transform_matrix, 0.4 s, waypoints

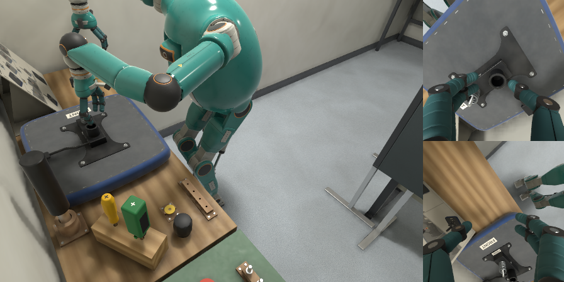R 418 -188 990, 0 0 -100, -89 46 0, 75, tips 0 -47 145, 12 46 147, -12 46 146. L 494 156 930, 1 -1 -100, 55 83 -1, 51, tips 0 34 145, 12 -34 146, -12 -34 147. Base. Camera 535 989 1523, -37 -63 -68, -88 48 4
right matrix: -0.461 -0.888 -0.004 0.418 -0.888 0.461 -0.001 -0.188 0.003 0.003 -1.000 0.990; gripper: 0.075; thumb: 0.000 -0.047 0.145; index: 0.012 0.046 0.147; middle: -0.012 0.046 0.146
left matrix: -0.835 0.551 0.006 0.494 0.551 0.835 -0.010 0.156 -0.011 -0.005 -1.000 0.930; gripper: 0.051; thumb: 0.000 0.034 0.145; index: 0.012 -0.034 0.146; middle: -0.012 -0.034 0.147
base: 0.000 0.000 0.000

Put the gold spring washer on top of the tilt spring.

right matrix: -0.461 -0.888 -0.004 0.417 -0.888 0.461 -0.002 -0.188 0.004 0.003 -1.000 0.990; thumb: 0.000 -0.047 0.146
left matrix: -0.899 0.439 0.007 0.449 0.439 0.899 -0.008 0.294 -0.010 -0.004 -1.000 0.895; thumb: 0.000 0.035 0.145
